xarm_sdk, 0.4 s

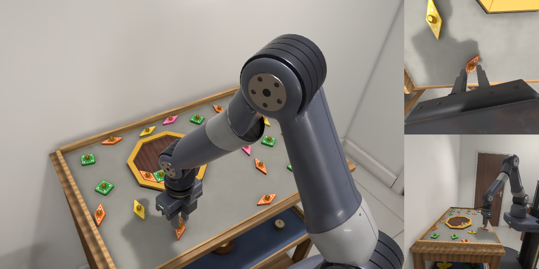R 424 152 50, 0 -1 -100, 23 -97 1, 25. Base. Camera -41 414 831, 61 -41 -67, -53 -85 4
arm.set_servo_cartesian([424.5, 151.6, 49.7, 179.7, 0.2, 13.3])
arm.set_gripper_position(191)
base.move(0.0, 0.0, 0.0)

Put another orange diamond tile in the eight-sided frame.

arm.set_servo_cartesian([424.5, 151.9, 28.8, 179.7, 0.2, 13.3])
base.move(0.1, -0.1, 0.0)
